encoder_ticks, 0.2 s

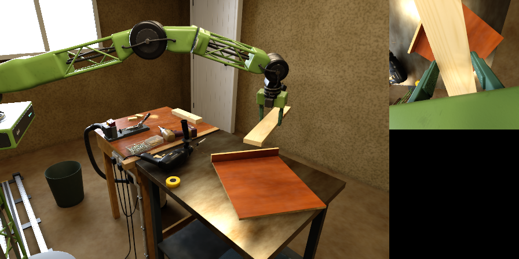R joints 17 70 38 11 66 -60, 1165 -300 1182, 16 13 -98, 63 -78 0, 66. Torso joints 952. Base. Camera 530 -1127 1589, 31 86 -41, 94 -34 0
2244,2850,2478,2171,2794,1365,66,952,0,0,2048

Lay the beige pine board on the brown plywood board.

2244,2857,2481,2173,2785,1363,57,952,0,0,2048
